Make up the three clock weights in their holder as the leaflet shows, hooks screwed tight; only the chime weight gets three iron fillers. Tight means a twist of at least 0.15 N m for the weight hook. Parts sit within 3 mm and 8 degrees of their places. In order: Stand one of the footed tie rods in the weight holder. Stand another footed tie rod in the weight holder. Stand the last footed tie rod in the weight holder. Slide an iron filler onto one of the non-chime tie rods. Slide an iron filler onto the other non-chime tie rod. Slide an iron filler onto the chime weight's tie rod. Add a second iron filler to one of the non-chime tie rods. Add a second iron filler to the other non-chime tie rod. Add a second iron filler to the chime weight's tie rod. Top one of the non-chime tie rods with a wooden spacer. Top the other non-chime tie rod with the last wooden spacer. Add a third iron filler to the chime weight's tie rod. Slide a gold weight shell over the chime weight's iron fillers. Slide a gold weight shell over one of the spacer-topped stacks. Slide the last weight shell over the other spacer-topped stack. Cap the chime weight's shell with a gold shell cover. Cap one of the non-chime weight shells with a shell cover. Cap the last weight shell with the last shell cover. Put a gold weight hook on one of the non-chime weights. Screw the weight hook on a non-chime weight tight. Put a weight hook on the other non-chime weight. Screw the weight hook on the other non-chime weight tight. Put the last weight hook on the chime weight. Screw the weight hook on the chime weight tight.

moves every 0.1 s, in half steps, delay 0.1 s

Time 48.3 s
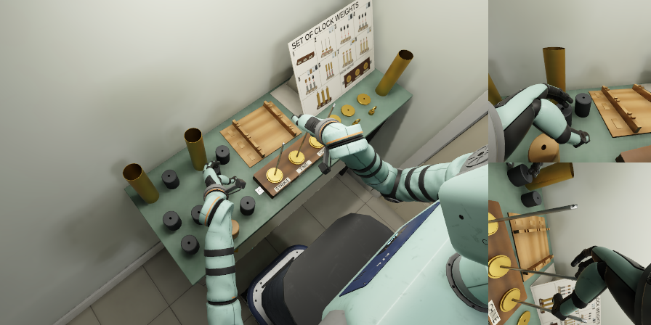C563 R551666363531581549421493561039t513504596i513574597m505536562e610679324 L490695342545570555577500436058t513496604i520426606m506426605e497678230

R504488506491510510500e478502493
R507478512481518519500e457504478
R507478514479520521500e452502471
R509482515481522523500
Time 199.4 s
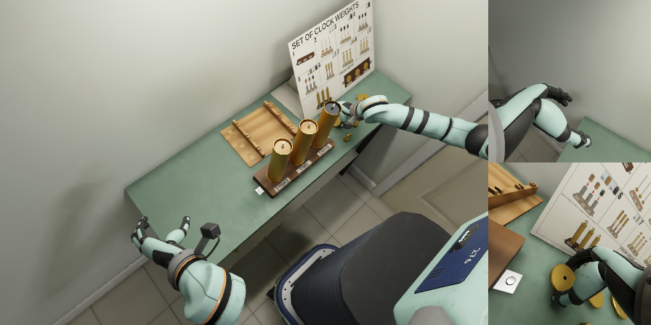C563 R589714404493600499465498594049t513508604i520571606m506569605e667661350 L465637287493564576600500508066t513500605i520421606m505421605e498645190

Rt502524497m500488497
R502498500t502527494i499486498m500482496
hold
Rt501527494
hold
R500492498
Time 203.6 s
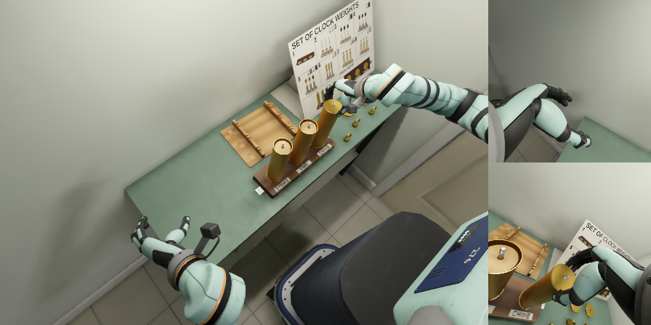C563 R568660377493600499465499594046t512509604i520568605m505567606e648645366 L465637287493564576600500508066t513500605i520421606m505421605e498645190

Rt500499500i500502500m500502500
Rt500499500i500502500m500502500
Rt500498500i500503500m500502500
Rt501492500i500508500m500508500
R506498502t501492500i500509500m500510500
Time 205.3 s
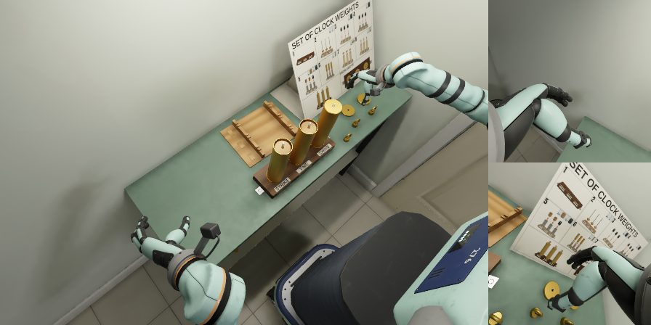C563 R600684410497600496463503593067t513500604i520579605m505579605e678649356 L465637287493564576600500508066t513500605i520421606m505421605e498645190

R526574534506504506500
R513568517
R504540504
hold
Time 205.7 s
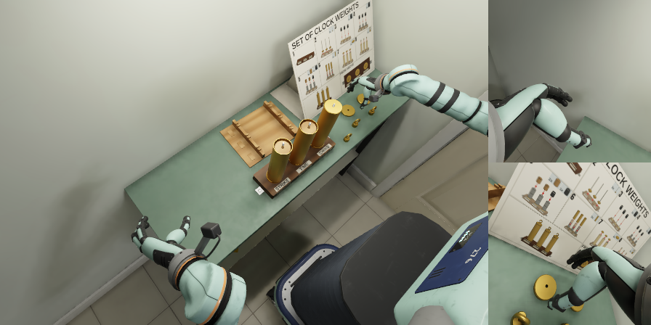C563 R606700417494600498465499594067t513500604i520579605m505579605e677653352 L465637287493564576600500508066t513500605i520421606m505421605e498645190

hold
hold
R500498498
hold
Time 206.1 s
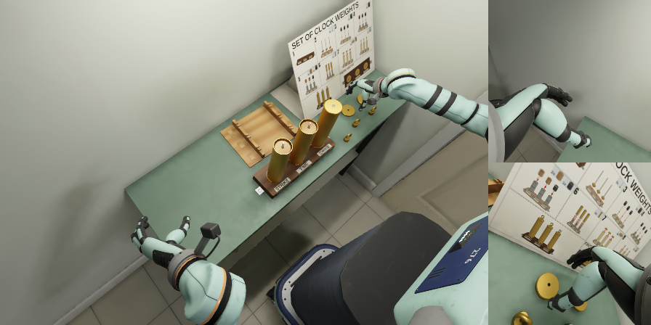C563 R605700417493600499465499594067t513500604i520579605m505579605e677653352 L465637287493564576600500508066t513500605i520421606m505421605e498645190

hold
R500498500
hold
R500496498
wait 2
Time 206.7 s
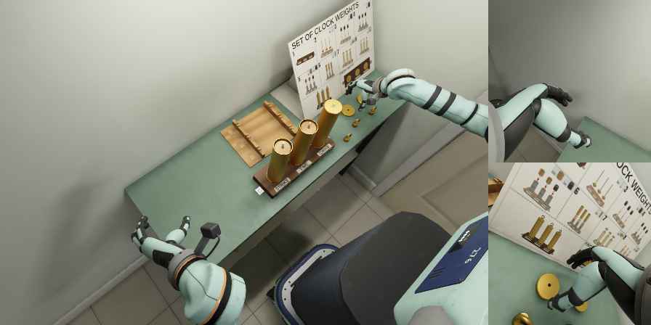C563 R605701417493600499465499594067t513500604i520579605m505579605e677654352 L465637287493564576600500508066t513500605i520421606m505421605e498645190

R500518498
R500540496
R498546496502500502500
R498544498t500504500i500497500m500497500
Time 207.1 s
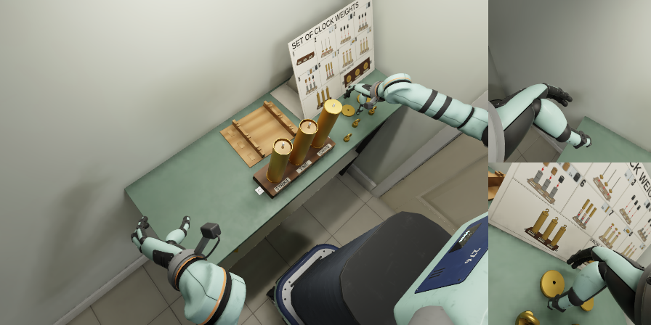C563 R605708416493600499465498594067t513500604i520579605m505579605e675656350 L465637287493564576600500508066t513500605i520421606m505421605e498645190

R498534498t500509500i500492500m500491500
R498524498500500500500t500513500i500488500m500488500
R500512498t500505500i500498500m500498500
R500502498t500513499i500495500m500495500
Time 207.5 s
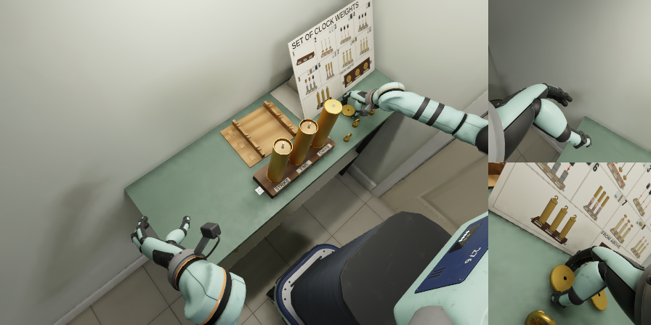C563 R604714416493600499465498594049t513508604i520570605m505570605e674659349 L465637287493564576600500508066t513500605i520421606m505421605e498645190

Rt501522497i499490499m500491498
Rt502527495i499486499m500487498
hold
Rt502527494i499485498m500485497
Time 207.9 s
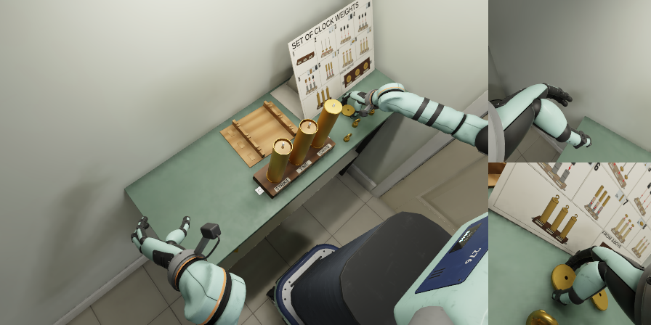C563 R604714416493600499465498594046t513511605i521569606m505570605e673659349 L465637287493564576600500508066t513500605i520421606m505421605e498645190

hold
hold
Rt502528493
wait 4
R504498500
hold
hold
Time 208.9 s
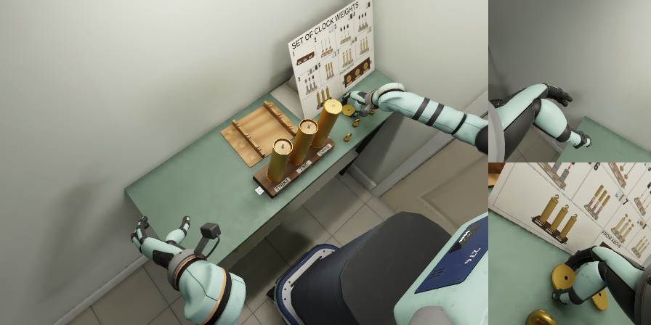C563 R604714416493600499465498594045t513511604i521569605m506569605e673659349 L465637287493564576600500508066t513500605i520421606m505421605e498645190

hold
R494466494500496500500
R487432489498492500500
R475412481498490500500
R465404474498490500500
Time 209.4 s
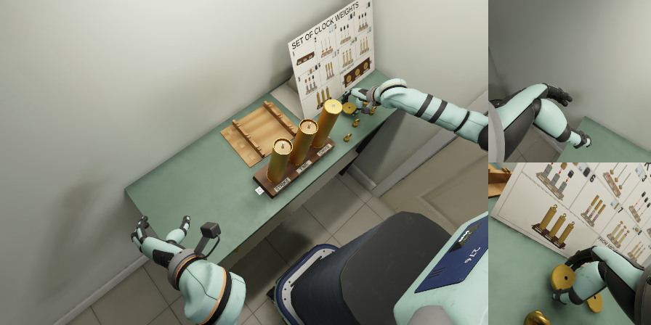C563 R602705415493600498461499592045t513511605i521569605m506569605e675655352 L465637287493564576600500508066t513500605i520421606m505421605e498645190

R460404470496490498500
R456406467494488498500
R454408467494488500500
R452408465496490500500
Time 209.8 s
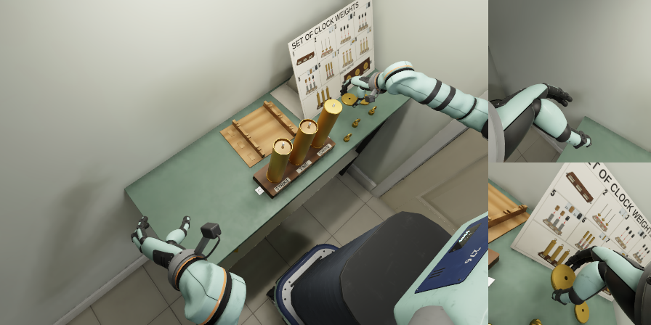C563 R593686408495600495454502589045t513511605i521569605m506569605e672649358 L465637287493564576600500508066t513500605i520421606m505421605e498645190

R452410463496488498500
R452412461496488498500
R450412459496488500500
R448414455498488502500t503528493i498486498
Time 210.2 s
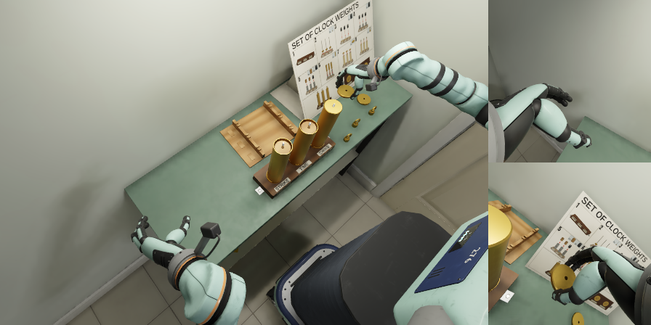C563 R584669401497600492448505585045t513511605i521569605m506569605e667644364 L465637287493564576600500508066t513500605i520421606m505421605e498645190

R447420451498488502500
R443430445500486502500
R438448434502488502500
R436466426504492504500
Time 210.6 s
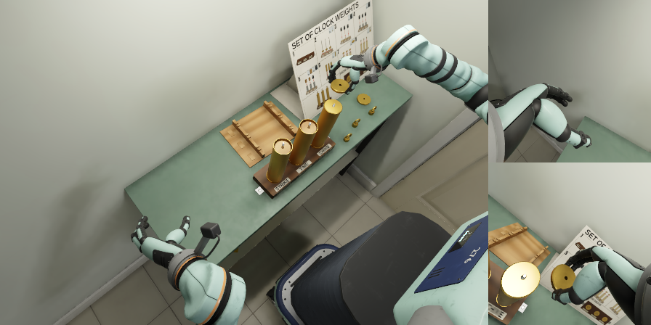C563 R572653391497600491440505580045t513511605i521569605m506569605e656637370 L465637287493564576600500508066t513500605i520421606m505421605e498645190

R436482422506496506500e434504502
R440496420506498504500e432514494
R450502429506496504500
R463504444
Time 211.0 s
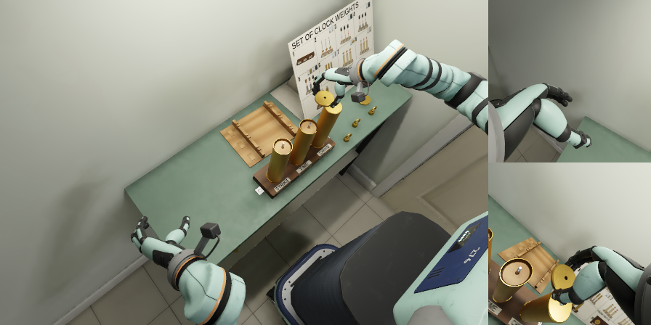C563 R556650372494600496436499577045t513511605i520569605m506569605e639637370 L465637287493564576600500508066t513500605i520421606m505421605e498645190

R482502467500498502500
hold
R504496498
hold
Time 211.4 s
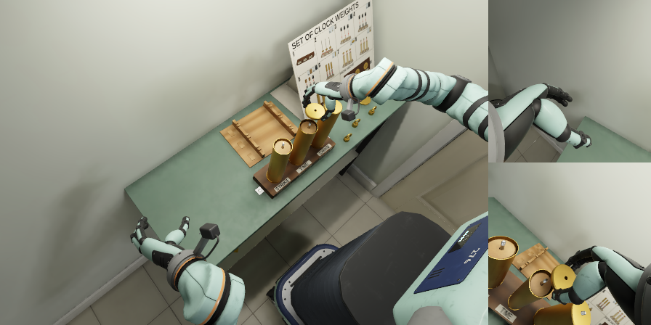C563 R552651366493600497435498576045t513511605i520569605m506569605e636638370 L465637287493564576600500508066t513500605i520421606m505421605e498645190

hold
hold
R495498484
R490502471
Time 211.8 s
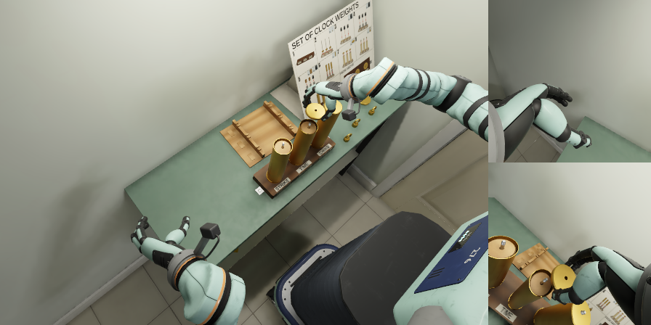C563 R551651366493600496435498576045t513511605i520569605m505569605e636638370 L465637287493564576600500508066t513500605i520421606m505421605e498645190

R491506473502500500500
R495510482
R498516492
R502520498
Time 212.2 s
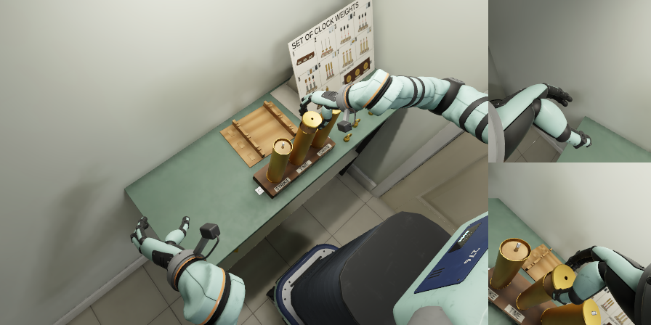C563 R549654361493600497435498576045t513511605i520569605m505569605e633640368 L465637287493564576600500508066t513500605i520421606m505421605e498645190

R504520498
R502518498
R502514500
R504508500
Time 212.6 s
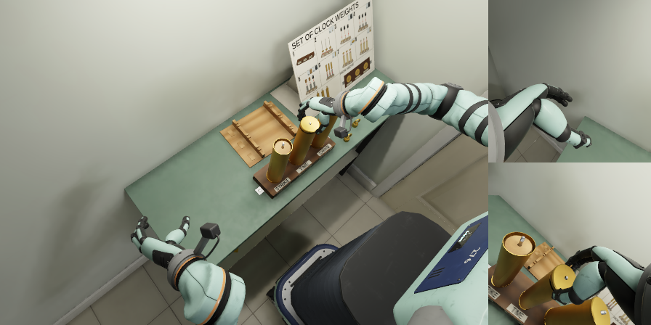C563 R549659361493600497435498576045t513511605i520569605m505569605e634643367 L465637287493564576600500508066t513500605i520421606m505421605e498645190

R502502498
R502498498
hold
hold
Rt502521496i498489499m500489498
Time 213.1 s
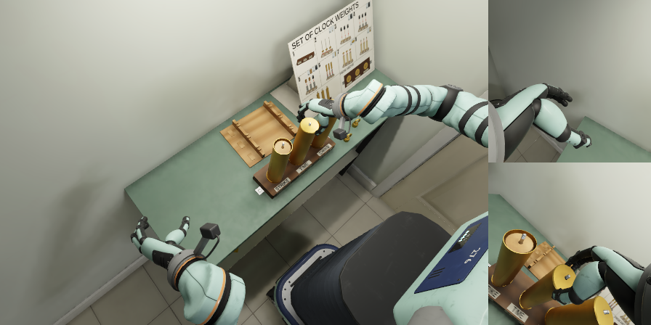C563 R549660361493600497435498576047t513510605i520569606m506570605e634643367 L465637287493564576600500508066t513500605i520421606m505421605e498645190

Rt500507500i499496500m500496500
Rt500499500i500501500m500501500
Rt500499500m500501500
Rt500499500i500502500m500502500
Rt500498500i500502500m500502500
Rt500494500i500505500m500505500
R506496502t500490500i500509500m500509500
R517482513t500492500i500507500m500507500
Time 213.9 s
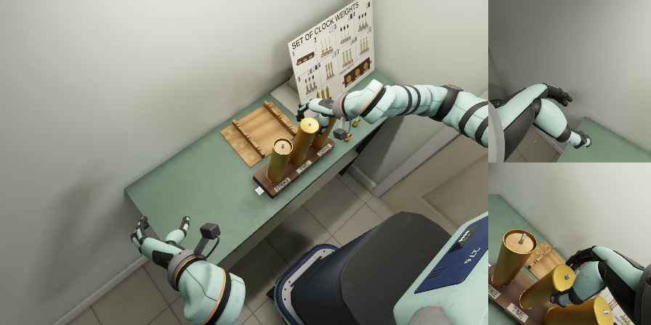C563 R549660361493600497435498576057t513505605i520574606m506575605e634643367 L465637287493564576600500508066t513500605i520421606m505421605e498645190

R534466528t500496500i500502500m500502500
R555464547498500500500
R571470562e575484512
R580480569t500501500e584492503
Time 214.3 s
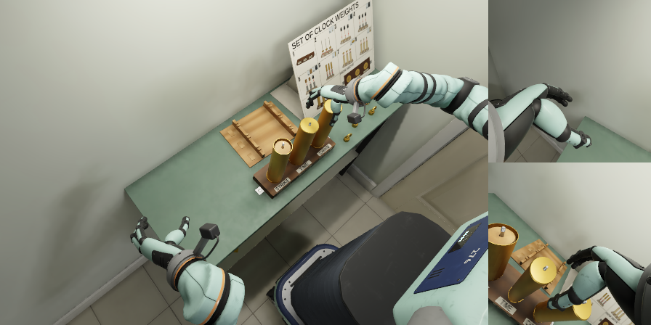C563 R560653371493600496435498576067t513499605i520578606m506579605e646639370 L465637287493564577600500508066t513500605i520421606m505421605e498645190

R580492571500502500500
R578502571
R576514570
R574528568e570510474
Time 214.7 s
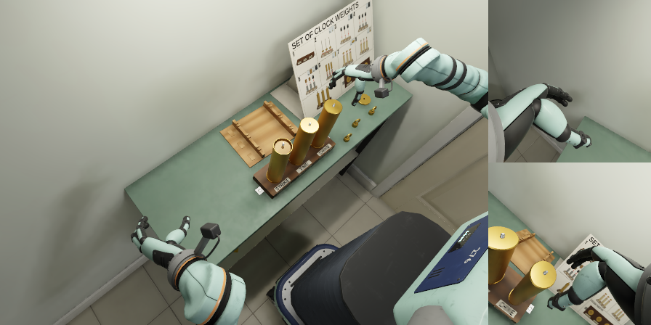C563 R578654387493600496435498576066t513500605i520578606m506579606e666637368 L465637287493564577600500508066t513500605i520421606m505421605e498645190

R570538566e560518469
R566548564e550520469
R565556562e542520468
R563558560e534520470
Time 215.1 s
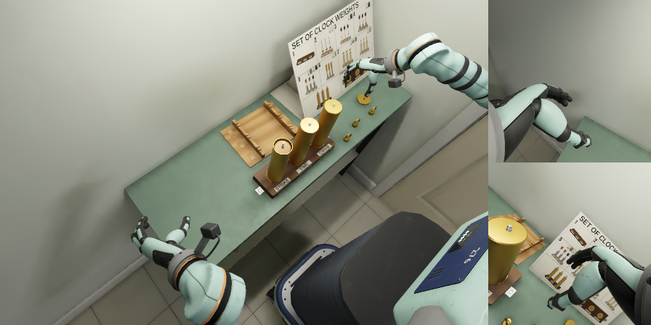C563 R592665401493600496435499576066t513500605i520578606m506579606e678641361 L465637287493564576600500508066t513500605i520421606m505421605e498645190

R563556560e526518473
R565556560
R565554560
R565552560
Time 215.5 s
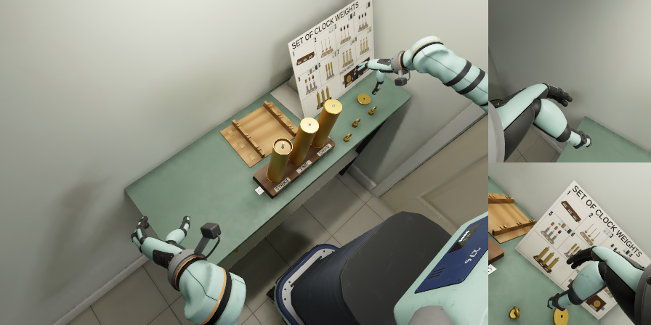C563 R605676414493600496435499576066t513500605i520578606m506579606e682644356 L465637287493564576600500508066t513500605i520421606m505421605e498645190

R565552560
R561560556502500498500
R553566549
R536566534
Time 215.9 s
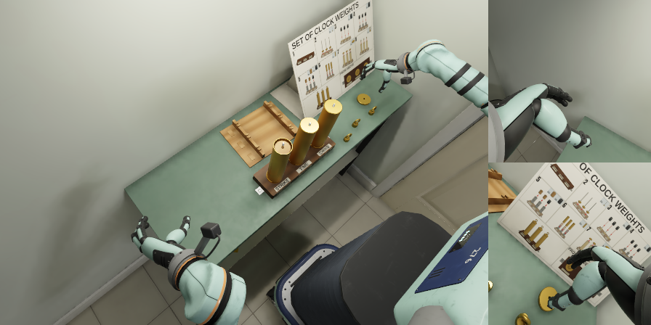C563 R619690427493600496435499576066t513500605i520578606m506579606e683646354 L465637287493564576600500508066t513500605i520421606m505421605e498645190

R519562519
R508536506
hold
R498498496
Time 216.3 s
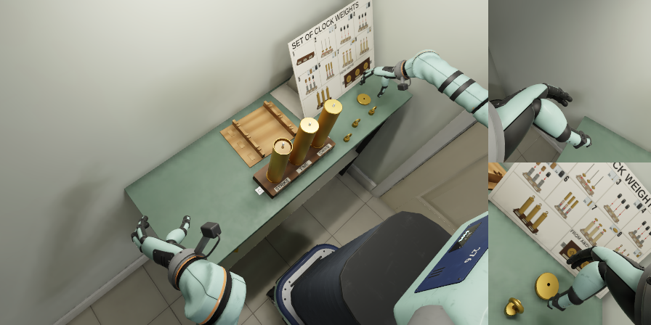C563 R623701431493600496435498576066t513500605i520578606m506579606e680650353 L465637287493564576600500508066t513500605i520421606m505421605e498645190

hold
hold
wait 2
R498494498
hold
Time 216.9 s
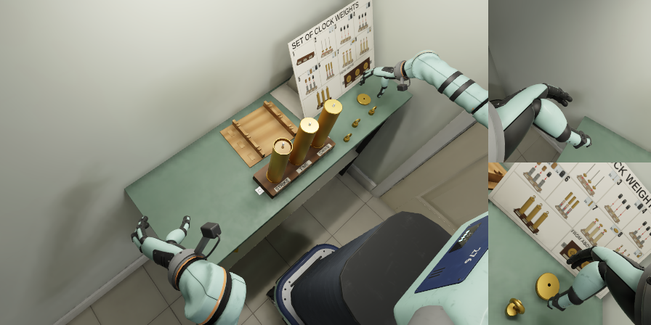C563 R623701431493600496435498576066t513500605i520578606m506579606e679650353 L465637287493564576600500508066t513500605i520421606m505421605e498645190

hold
hold
R500518498
R500540496
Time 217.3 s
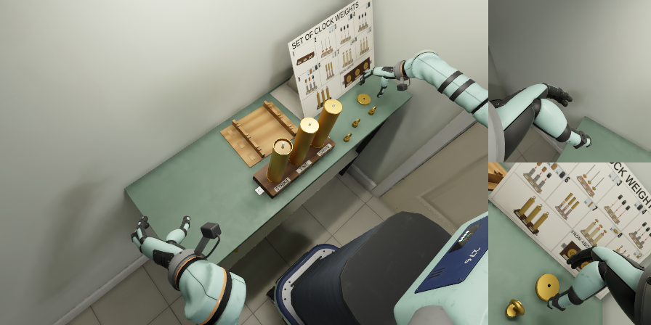C563 R623702431493600496435498576066t513500605i520578606m506579606e679651353 L465637287493564576600500508066t513500605i520421606m505421605e498645190

R500546496
R500544496t500501500i500499500m500498500
R498536496t500507500i500493500m500492500
R498526496t500510500i500490500m500488500
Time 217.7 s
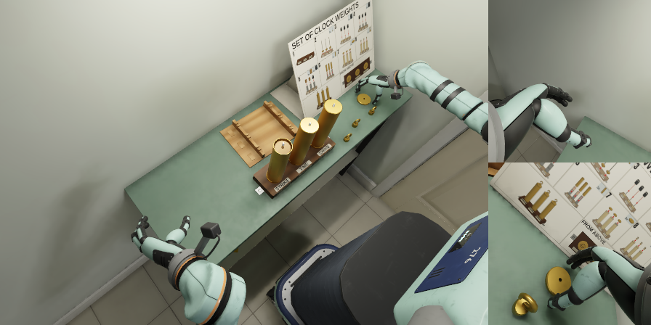C563 R623712430493600496435499576064t513501605i520578606m506577606e676654352 L465637287493564576600500508066t513500605i520421606m505421605e498645190

R500512498t499510500i500490500m500490500
Rt499503500i500497500
Rt500499500i500501500m500499500
Rt501510499i499496499m500495499
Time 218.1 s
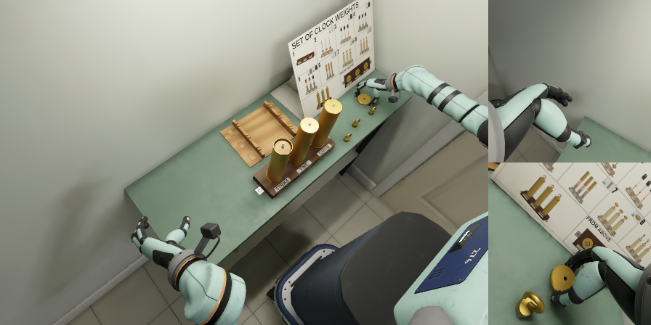C563 R622714430493600497435498576047t513509605i520569605m506569605e674655352 L465637287493564576600500508066t513500605i520421606m505421605e498645190

Rt502521497i499490499m500490498
Rt502528494i499487498m499486496
Rt502526495
Rt502528494i498485498m500484496
hold
Ri498485498
R500492498
R491466489
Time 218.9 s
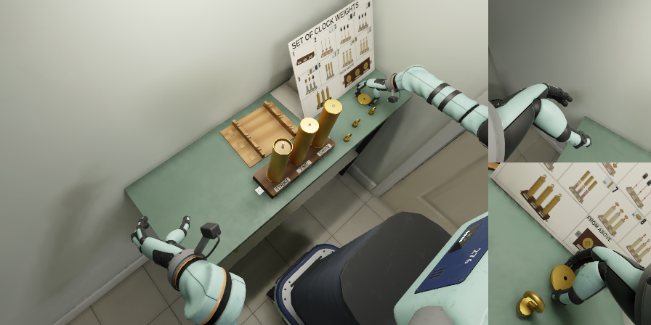C563 R622714430494600496435499576045t513510605i520568605m505568605e674655352 L465637287493564576600500508066t513500605i520421606m505421605e498645190

R479434481e522490497
R468416470e522486499
R456410461
R448412455
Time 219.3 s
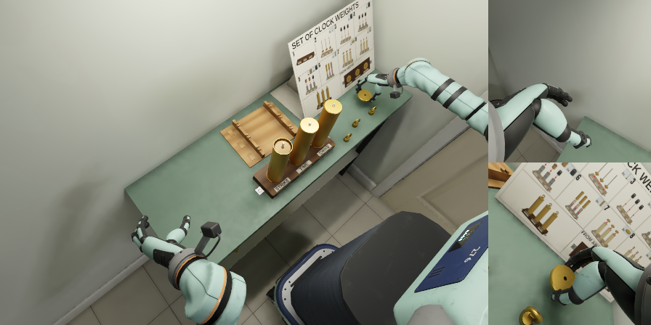C563 R618703427494600497436498576045t513510605i520567605m505567605e678653351 L465637287493564576600500508066t513500605i520421606m505421605e498645190

R445416453498500500500
R445418453
R443420451
R443420449
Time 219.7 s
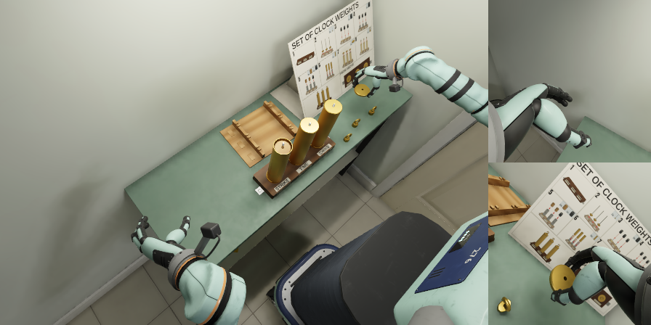C563 R604683415494600497436499577045t513509605i520567605m505567605e680648355 L465637287493564576600500508066t513500605i520421606m505421605e498645190

R443420447498500500500
R441422447e466482530
R441424445
R439428440
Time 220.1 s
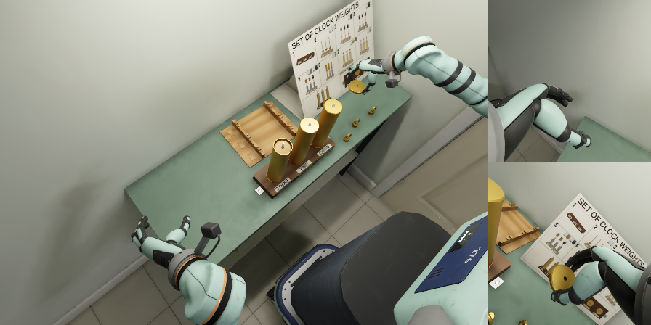C563 R593669405494600496436499577045t513509605i520567605m505567605e676645360 L465637287493564576600500508066t513500605i520421606m505421605e498645190

R439432440
R435436438
R434444434e430480530
R432456430e425486524
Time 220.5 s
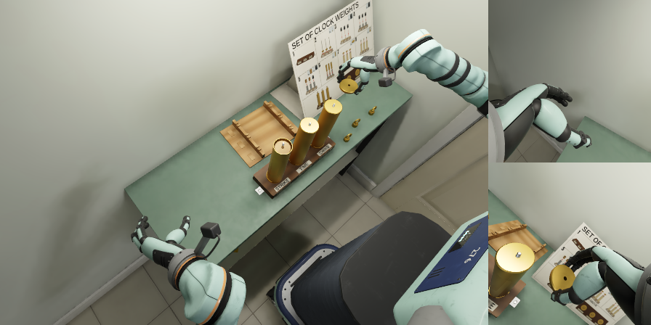C563 R577653391494600496436499577045t513509605i520567605m505567605e661638369 L465637287493564576600500508066t513500605i520421606m505421605e498645190

R428466428e419486519
R426476428e415488513
R424488426e412494505
R424496428t501529493m500486497e410500495
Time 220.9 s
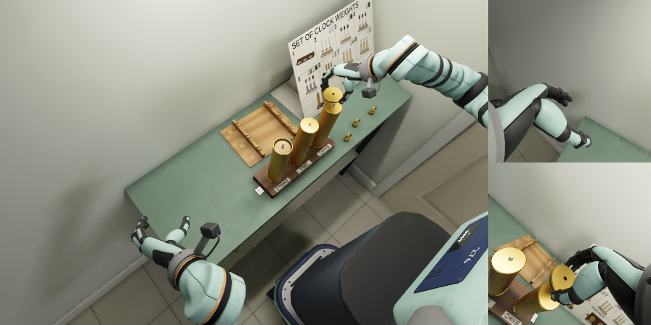C563 R560648375494600496436499577045t513509605i520567605m505567605e642635372 L465637287493564576600500509066t513500605i520421606m505421605e498645190

R424500428500498502500
R424504428
R428508430
R435508440
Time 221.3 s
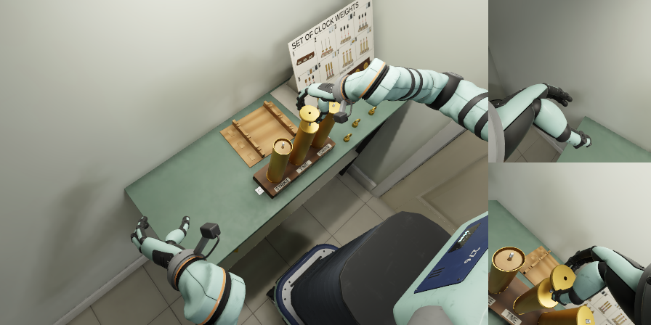C563 R542649359494600496435499576045t513510605i520568605m505568605e622635368 L465637287493564576600500508066t513500605i520421606m505421605e498645190

R449504451500498502500
R474500472
hold
R504496500500500502500
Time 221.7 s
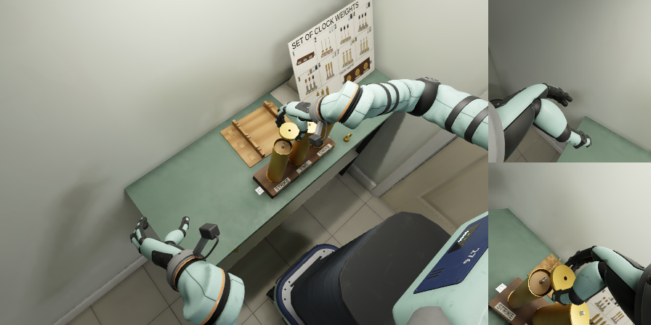C563 R532651350494600496435499576045t513510605i520568605m505568605e614635365 L465637287493564576600500508066t513500605i520421606m505421605e498645190

hold
R502496498500500502500
R495498486
R489500473
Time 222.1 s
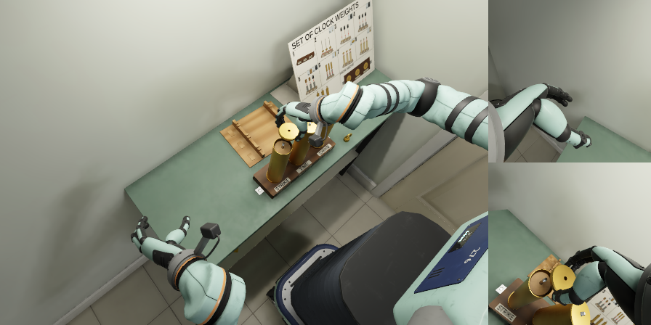C563 R532651350493600496435498576045t512510605i520568605m505568605e613635364 L465637287493564576600500508066t513500605i520421606m505421605e498645190

R491506475
R497510482
R500514492
R502518498e503520490
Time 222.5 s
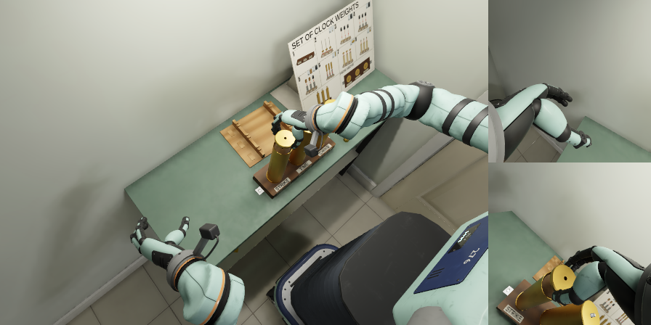C563 R530653345493600496435498576045t512510605i520568605m505568605e611636362 L465637287493564577600500508066t513500605i520421606m505421605e498645190

R504520498e504522492
R504520500
R502516500
R502508500
